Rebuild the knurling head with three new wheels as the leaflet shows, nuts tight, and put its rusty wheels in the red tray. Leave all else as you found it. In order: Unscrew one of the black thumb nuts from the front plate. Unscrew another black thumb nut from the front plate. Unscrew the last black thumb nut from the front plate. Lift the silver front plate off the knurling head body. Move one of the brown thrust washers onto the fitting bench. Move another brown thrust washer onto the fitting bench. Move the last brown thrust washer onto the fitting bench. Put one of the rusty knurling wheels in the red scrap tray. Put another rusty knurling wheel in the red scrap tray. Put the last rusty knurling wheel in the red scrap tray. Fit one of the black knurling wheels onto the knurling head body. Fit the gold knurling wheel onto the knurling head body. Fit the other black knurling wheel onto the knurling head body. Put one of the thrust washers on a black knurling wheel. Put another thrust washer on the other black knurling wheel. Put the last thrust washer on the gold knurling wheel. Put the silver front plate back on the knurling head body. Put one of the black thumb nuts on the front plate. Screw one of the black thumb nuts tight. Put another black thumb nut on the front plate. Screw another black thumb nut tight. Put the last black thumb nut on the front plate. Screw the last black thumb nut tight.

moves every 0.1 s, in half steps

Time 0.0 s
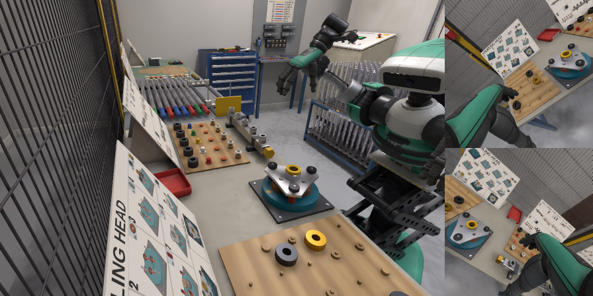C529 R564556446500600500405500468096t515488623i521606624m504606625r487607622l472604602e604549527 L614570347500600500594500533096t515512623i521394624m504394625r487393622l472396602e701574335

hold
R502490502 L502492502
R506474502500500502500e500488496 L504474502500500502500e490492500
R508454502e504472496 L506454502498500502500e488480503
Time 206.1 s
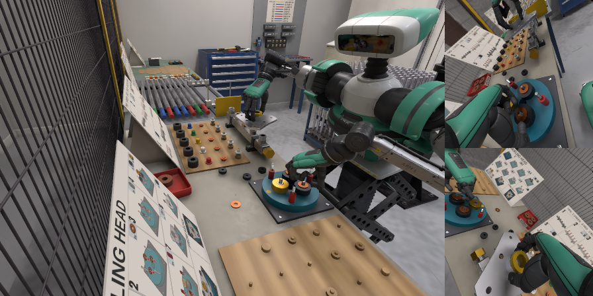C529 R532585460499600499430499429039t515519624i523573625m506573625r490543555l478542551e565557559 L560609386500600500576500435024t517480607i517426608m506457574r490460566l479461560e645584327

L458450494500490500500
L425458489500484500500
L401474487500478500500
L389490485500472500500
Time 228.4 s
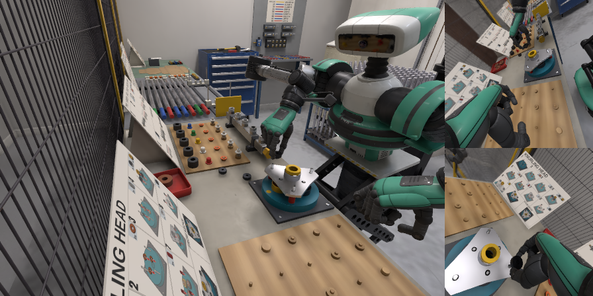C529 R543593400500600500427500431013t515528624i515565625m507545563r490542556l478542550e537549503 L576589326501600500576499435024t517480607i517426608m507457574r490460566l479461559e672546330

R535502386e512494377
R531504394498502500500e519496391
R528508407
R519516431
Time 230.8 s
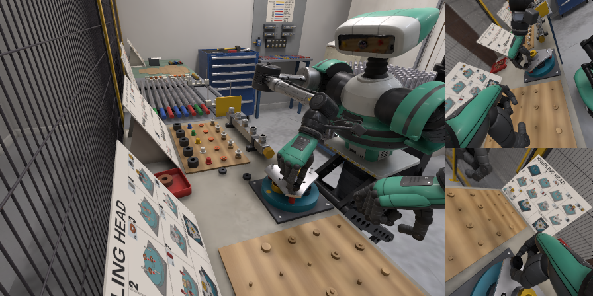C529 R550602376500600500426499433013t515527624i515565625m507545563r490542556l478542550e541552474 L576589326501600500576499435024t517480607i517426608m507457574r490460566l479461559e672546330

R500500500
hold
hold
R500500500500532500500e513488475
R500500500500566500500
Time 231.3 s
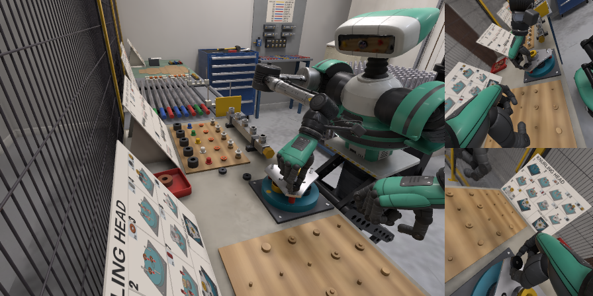C529 R550602376500600499425499433013t515527624i515565625m507545563r490542556l478542550e542552473 L576589326501600500576499435024t517480607i517426608m507457574r490460566l479461559e672546330

R500500500502586500500
R500500500502584500500
R500500500500556500500
R500500500500524502500t501512497i502489497r500501500
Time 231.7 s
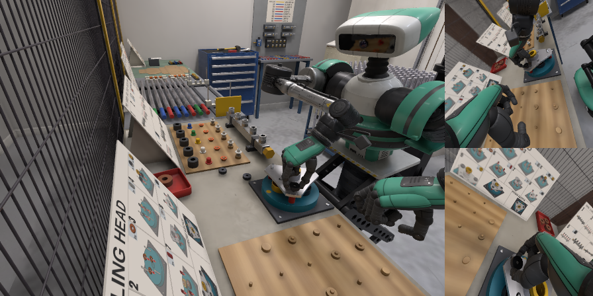C529 R550602376500600499401500485013t514527624i515565625m507545563r490542556l478542550e548551461 L576589326501600500576499435024t517480607i517426608m507457574r490460566l479461559e672546330

Rt501504499i501496499
Rt501499500i500501500r500499500
Rt501499500r500499500
Rt500499500i499502500
Rt500498500i500502500
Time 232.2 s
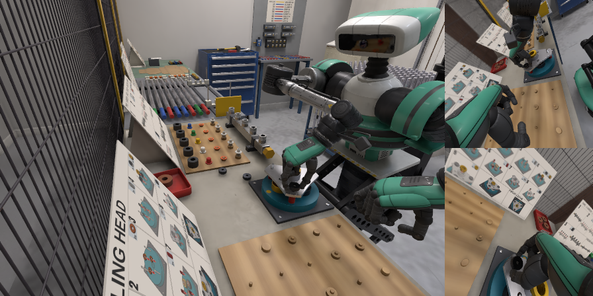C529 R550602376499600500401499487016t514525624i515567625m507545563r490542556l478542550e548551461 L576589326501600500576499435024t517480607i517426608m507457574r490460566l479461559e672546330

Rt500495500i500505500m500499502r500500501l500499501
Rt501495500i500505500m500499505r500498503l500499503
Rt501497500m500498507r500499506l501497504
Rm500499507r500499504l501498505
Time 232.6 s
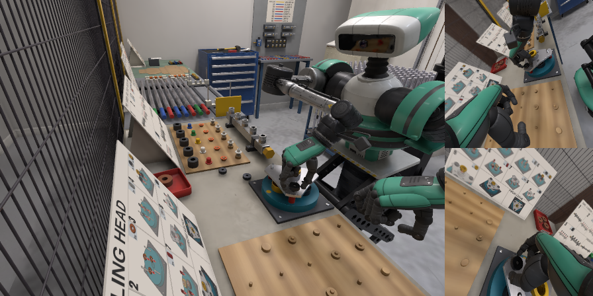C529 R550602376499600500401499487023t515520624i515573625m507543569r490540560l478539554e548551461 L576589326501600500576499435024t517480607i517426608m507457574r490460566l479461559e672546330

R504498502t500498500i500503500m500500505r500500503
R514498499t500497500i500504500m500501503r500500502
R524498499i500503500m500501502r500500502l500500502e508492492
R526498501r500500502
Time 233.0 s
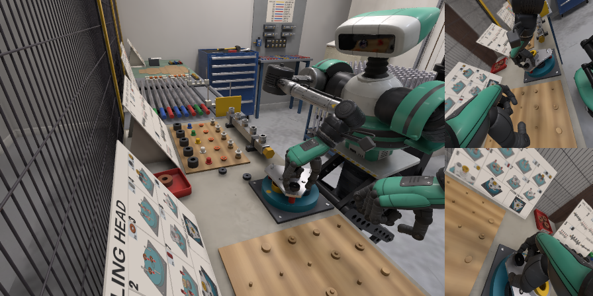C529 R553602376499600500401499487028t515518624i515577625m507544574r490540563l478539557e549551460 L576589326501600500576499435024t517480607i517426608m507457574r490460566l479461559e672546330

R520498507r500500502l500500502
R513500515r500500502
R509500524i500494500r500500502l501500501
R511500526i500491500
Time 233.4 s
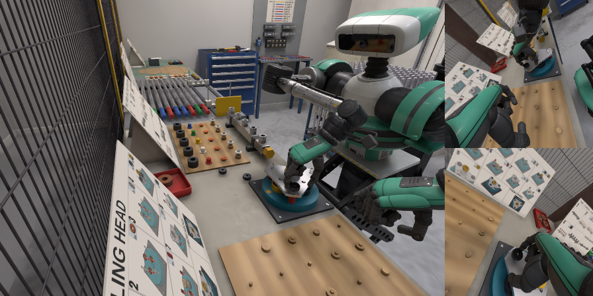C529 R554602379499600500401499487031t515517624i515583626m507544574r490540566l479539559e548550461 L576589326501600500576499435024t517480607i517426608m507457574r490460566l479461559e672546330

R515500521i500489499
R521500511i501489499
R522500503i501489499
R524498495i502490499
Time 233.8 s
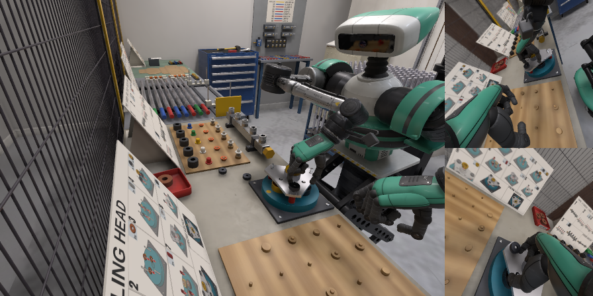C529 R557602381499600500401499488029t515517624i513578625m507544574r490540566l479539559e548550462 L576589326501600500576499435024t517480607i517426608m507457574r490460566l479461559e672546330

R524498489i503490500
R519498479500498498500i503490500
R517500471
R508502466
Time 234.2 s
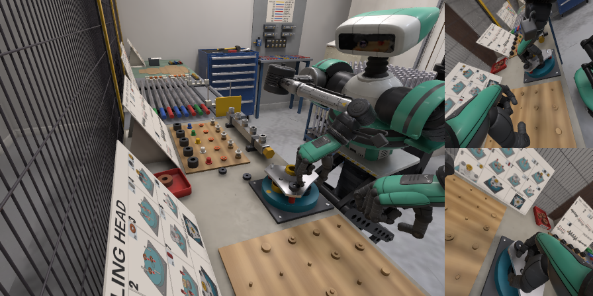C529 R561602378500600500401500487023t515517624i516566625m507544574r490540566l479539559e550551459 L577588326501600500576499435024t517480607i517426608m507457574r490460566l479461559e672546330

R499504470i501503500
R489502476i501506501
R483500483i500508501
R479498487i499509501
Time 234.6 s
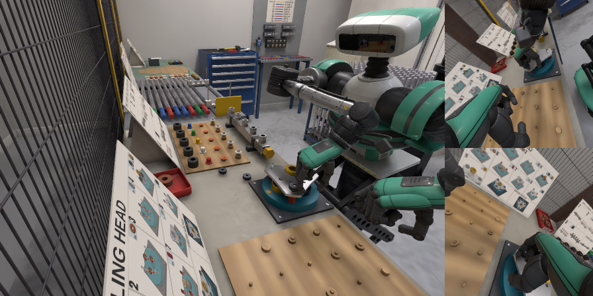C529 R559602373500600500401500487024t515517624i517568625m507544574r490540566l479539559e552551456 L576589326501600500576499435024t517480607i517426608m507457574r490460566l479461559e672546330

R476500493i499510501
R474500503i498510501
R478500511i498509500e489492517
R487500521
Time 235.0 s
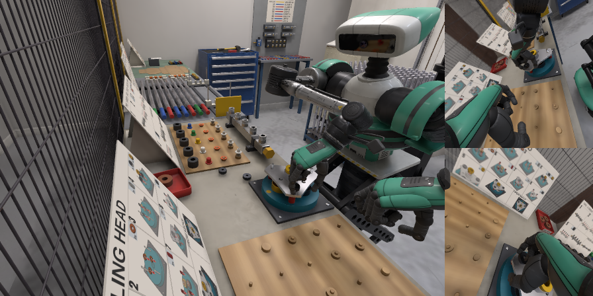C529 R555602373500600500401500486029t515517624i516578626m507544574r490540566l479539559e551551457 L576589326501600500576499435024t517480607i517426608m507457574r490460566l479461559e672546330

R493500526i498505500
R499498530i498501500
R503498530i498497500
R509500526i498494500
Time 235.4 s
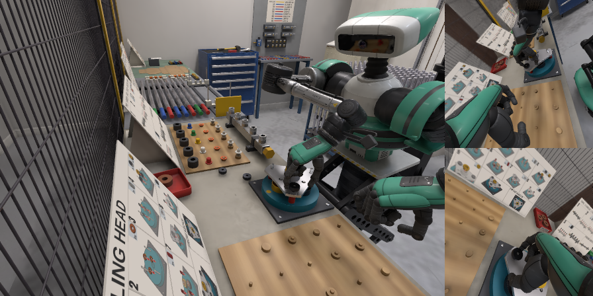C529 R554602379500600500401500487032t515517624i514584625m507544574r490540566l479539559e548550461 L576589326501600500576499435024t517480607i517426608m507457574r490460566l479461559e672546330

R515500519i499492500
R521500513i500491499
R520498505i502492499
R522498497i502491499
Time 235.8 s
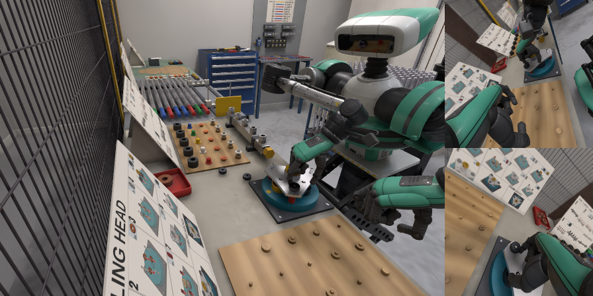C529 R557603381500600500401500487030t515517624i513580625m507544574r490540566l479539559e547550462 L576589326501600500576499435024t517480607i517426608m507457574r490460566l479461559e672546330

R522498489
R519498479i502491500
R517498471i503490500
R512500463
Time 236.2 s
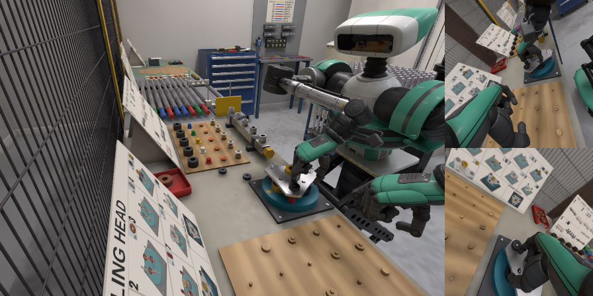C529 R560602380500600500401500490026t515517624i514573625m507544574r490540566l479539559e549551460 L576588327501600500576499435024t517480607i517426608m507457574r490460566l479461559e672546330

R508500456i503492500
R492504462
R483504475i501505501
R477500489i500506500
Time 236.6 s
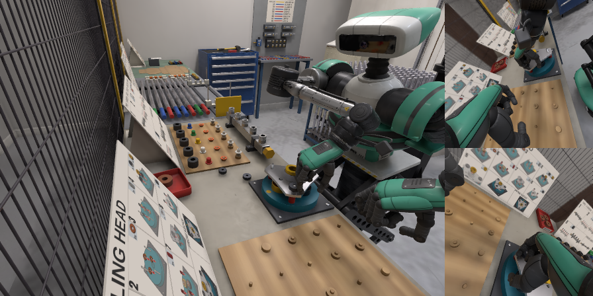C529 R559603373500600500401500487024t515517624i516569625m507544574r490540566l479539559e552551455 L577589325501600500576500435024t517480607i517426608m507457574r490460566l479461559e672546330

R478498499i499507500
R480498505i499505500
R482500509i498506500
R485500519i498507501e489492517
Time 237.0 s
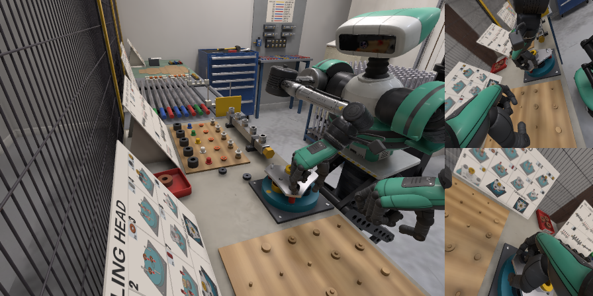C529 R555603373500600500401500486026t515517624i517574625m507544574r490540566l479539559e551552457 L577589326501600500576500435024t517480607i517426608m507457574r490460566l479461559e672546330

R489500529i497507501
R498498534
R506500534
R511500526i499495499
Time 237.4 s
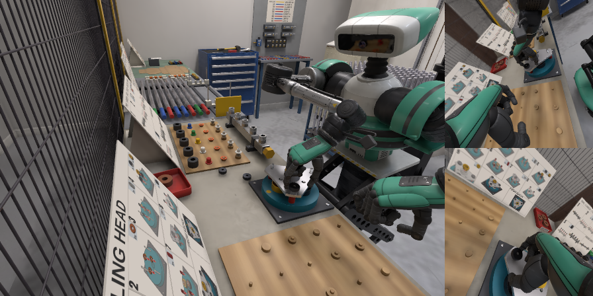C529 R554603378500600500401500487031t515517624i514584626m507544574r490540566l479539559e548550461 L576589326501600500576499435024t517480607i517426608m507457574r490460566l479461559e672546330

R517500519i499493499
R521500511i500492499
R522498505i501491500
R522498497i502490500
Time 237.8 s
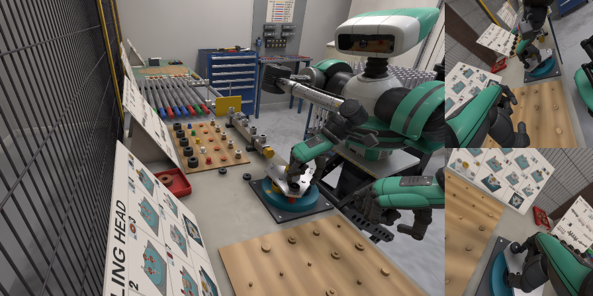C529 R557603381500600500401500487031t515517624i513581625m507544574r490540566l479539559e547551462 L576589326501600500576499435024t517480607i517426608m507457574r490460566l479461559e672546330

R522498489i502490500
R521498481i502489500
R519500473i503488499
R516500465i504486499
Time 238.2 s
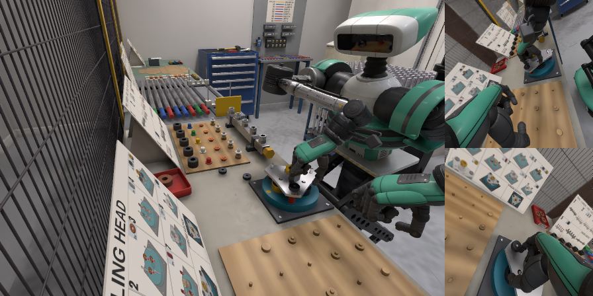C529 R558603381499600501400499490031t515517624i513582625m507544574r490540566l479539559e549551460 L576588327501600500576499435024t517480607i517426608m507457574r490460566l479461559e672546330

R514500457i504485499
R508500452i504484499
R504500448i505482498
R498500448i506479498
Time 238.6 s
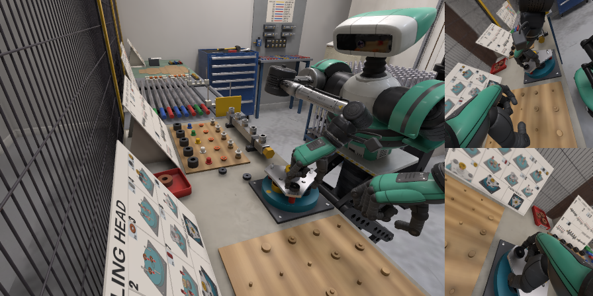C529 R556603375500600500400500491034t515517624i513589625m507544574r490540566l479539559e551551457 L576588327501600500576499435024t517480607i517426608m507457574r490460566l479461559e672546330

R499500468i506471498
R494498498i502476496
R487496517i499500500
R487498523i498512502e487492519
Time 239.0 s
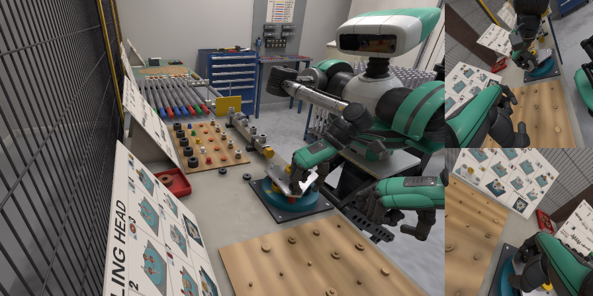C529 R556603373500600499401500486020t515517624i518561623m507544574r490540566l479539559e551552457 L577588326501600500576499435024t517480607i517426608m507457574r490460566l479461559e673546330

R491502522i497515503
R491502522i497518503
Ri496520503
Ri495521502
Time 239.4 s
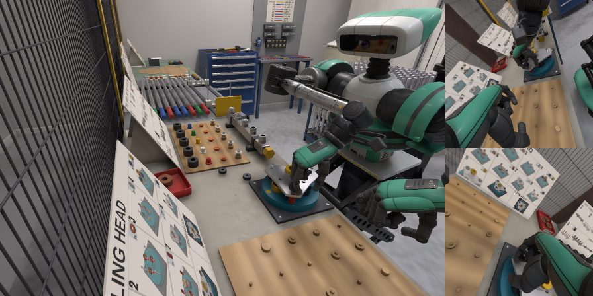C529 R557602374500600499401500484023t515517624i520566624m507544574r490540566l479539559e550550459 L577589325501600501576500435024t517480607i517426608m507457574r490460566l479461559e672546330

Ri494522501
Ri492523501
R483504523i491524500
R484504533i491520499
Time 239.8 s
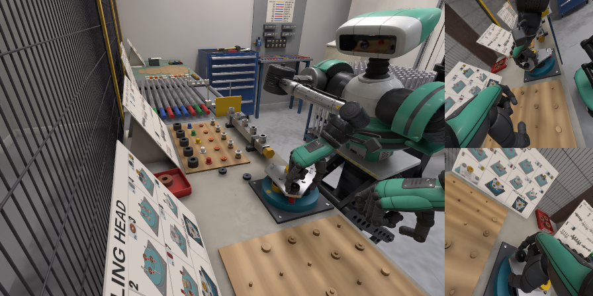C529 R554603376500600500401500486034t515517624i513589625m507544574r490540566l479539559e549551460 L576589326501600500576500435024t517480607i517426608m507457574r490460566l479461559e672546330

R499500530i493504498
R511500520i502490500
R516500509i503486501
R518500503i503488501
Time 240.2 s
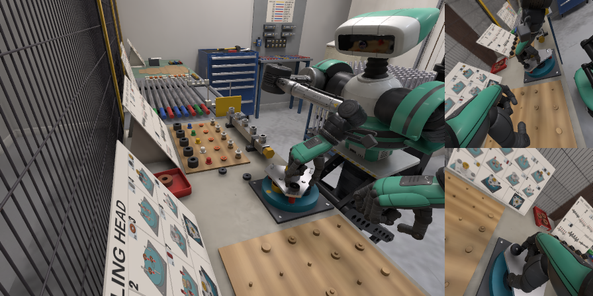C529 R556603380500600500401499487032t515517624i513585625m507544574r490540566l479539559e547551462 L576589326501600500576499435024t517480607i517426608m507457574r490460566l479461559e672546330

R518500501i502491500
R522500495i503489500
R521500485i503487500
R521498477i504486500
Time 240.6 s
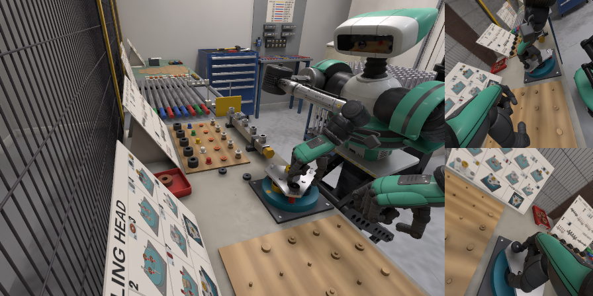C529 R558603380499600500401499489032t515517624i512586625m507544574r490540566l479539559e548551461 L576588327501600500576499435024t517480607i517426608m507457574r490460566l479461559e672546330

R519500469i504483499
R518500461i505481499
R514500455i505478498
R510500453i506473498
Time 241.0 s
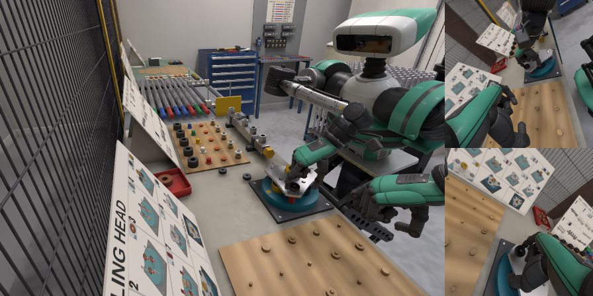C529 R557603377499600500400499491036t515517624i512593624m507544574r490540566l479539559e551551457 L575588327501600500576499435024t517480607i517426608m507457574r490460566l479461559e672546330

R502500462i507467498
R491498476i504468496
R477496489i500493499e504496496
R482498495i497511502
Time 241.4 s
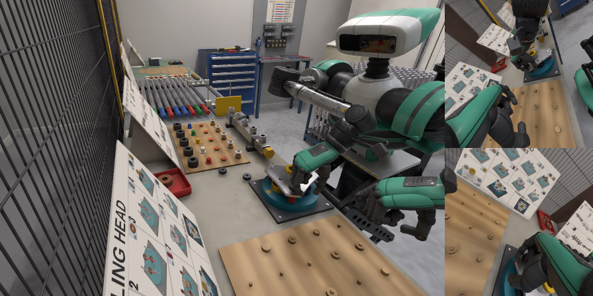C529 R556603371500600500401500487020t515517624i519560622m507544574r490540566l479539559e553552455 L577589326501600500576500435024t517480607i517426608m507457574r490460566l479461559e673546330

Ri497516503
hold
hold
Ri499502500
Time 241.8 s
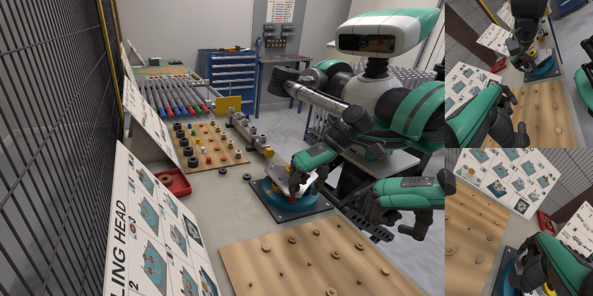C529 R555603370500600500401500487027t515517624i516575625m507544574r490540566l479539559e553551455 L576589326501600500576499435024t517480607i517426608m507457574r490460566l479461559e672546330

hold
R500500504
R500500508
R500498510
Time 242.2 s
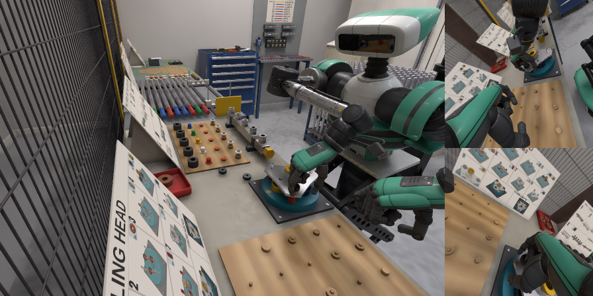C529 R555603371500600500401500487028t515517624i515576625m507544574r490540566l479539559e552551455 L576589326501600500576499435024t517480607i517426608m507457574r490460566l479461559e672546330

R501498512
R501498514
R499500514
R499500514
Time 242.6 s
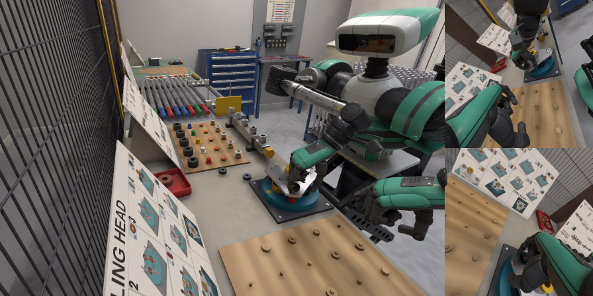C529 R555603373500600500401500486029t515517624i516578625m507544574r490540566l479539559e551551457 L576589326501600500576499435024t517480607i517426608m507457574r490460566l479461559e672546330

R499500516
R501498518i499498500
R503500518i499496500
R503500518i499493500
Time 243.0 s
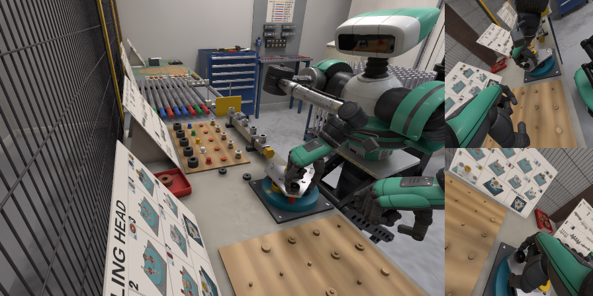C529 R554603376500600500401500487031t515517624i515582626m507544574r490540566l479539559e549551459 L576589326501600500576499435024t517480607i517426608m507457574r490460566l479461559e672546330

R505500516i499492500
R507500514i500490499
R507500514i500489499
R507500514i501488499
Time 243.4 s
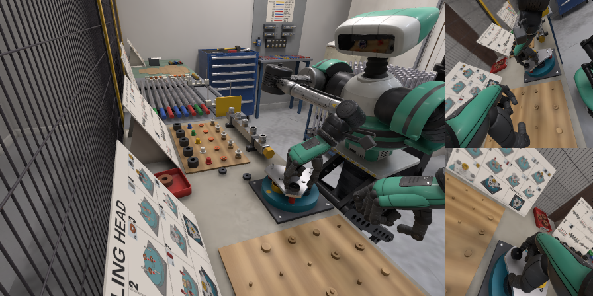C529 R554603379499600500401499487030t515517624i514580625m507544574r490540566l479539559e548551461 L576589326501600500576499435024t517480607i517426608m507457574r490460566l479461559e672546330

R511500512i501487499
R514500509
R514498507i502489499
R514498505
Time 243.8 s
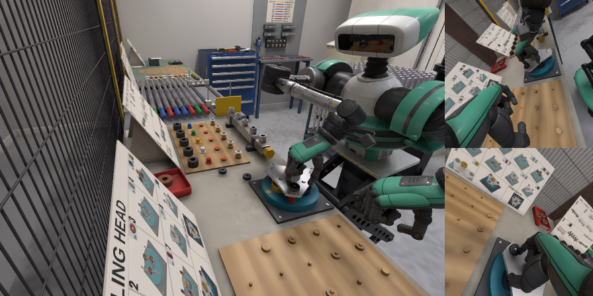C529 R555603381500600500401500487027t515517624i514575625m507544574r490540566l479539559e547551463 L576589326501600500576499435024t517480607i517426608m507457574r490460566l479461559e672546330

R516498503
R518500501
R518500499i502494499
R516500497i502497499
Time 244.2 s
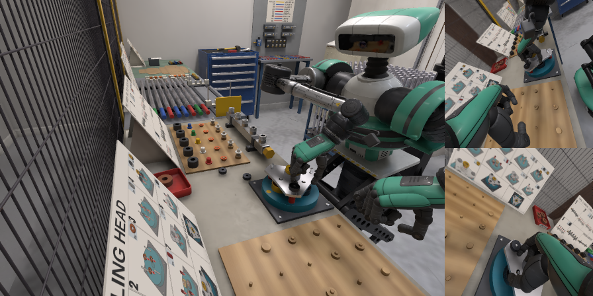C529 R558603382500600500401500487025t515517624i515570625m507544574r490540566l479539559e547551462 L576589326501600500576499435024t517480607i517426608m507457574r490460566l479461559e672546330

R516500495i502499500e506492494
R516500493i501501500
R514500491i501502501
R510500490i500503501
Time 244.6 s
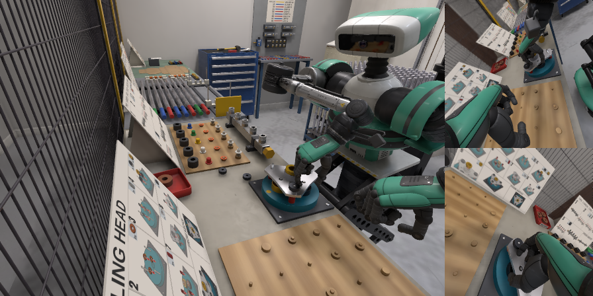C529 R561603381500600500401500487025t515517624i516571625m507544574r490540566l479539559e548550461 L576589326501600500576499435024t517480607i517426608m507457574r490460566l479461559e672546330

R507500488i500504501
R505500486i500505501
R505500484i500505500
R501500484i500506500
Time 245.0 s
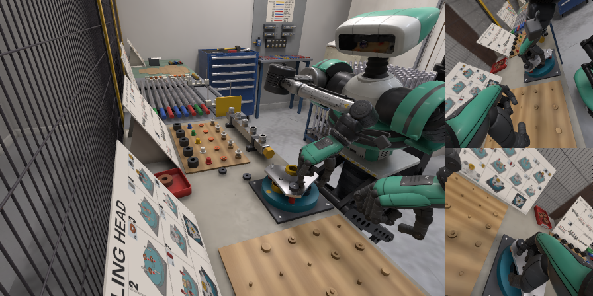C529 R562603378500600500401500487026t515517624i515572625m507544574r490540566l479539559e550550459 L576589326501600500576499435024t517480607i517426608m507457574r490460566l479461559e672546330

R497500484i500507500
R495500486
R495500486i500508501
R493500486i500509501
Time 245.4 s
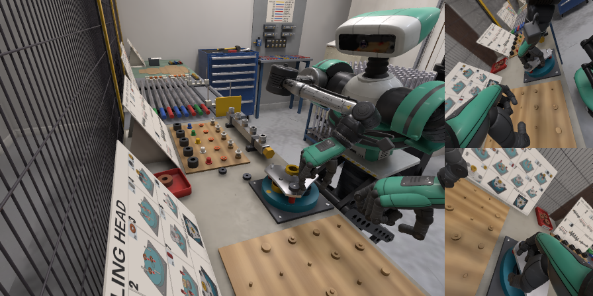C529 R562603376500600500401500487026t515517624i515573625m507544574r490540566l479539559e551550457 L577589326501600500576499435024t517480607i517426608m507457574r490460566l479461559e672546330

R491500488i500509501
R488500491i500509500
R484500493i500509500
R484500493
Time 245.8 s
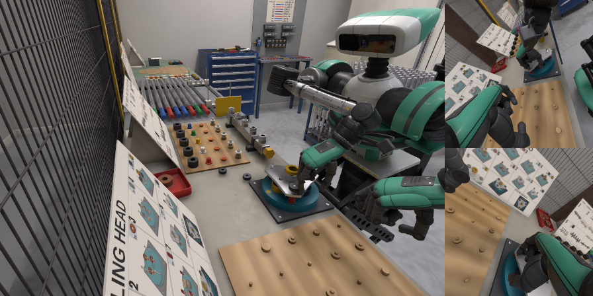C529 R561603374500600500401500486027t515517624i517574625m507544574r490540566l479539559e552551456 L577589326501600500576499435024t517480607i517426608m507457574r490460566l479461559e672546330

R482500495i499510500
R482502497i498509500
R482500499
R484500501i497506500
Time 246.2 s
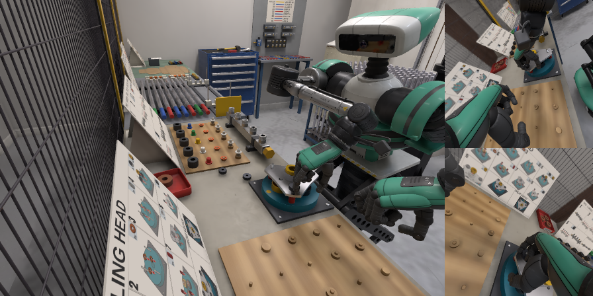C529 R558603373500600500401500486029t515517624i516580625m507544574r490540566l479539559e552551456 L576589326501600500576499435024t517480607i517426608m507457574r490460566l479461559e672546330

R484500501i497504500
R484500505
R486500507i498501500
R488500511i499500500
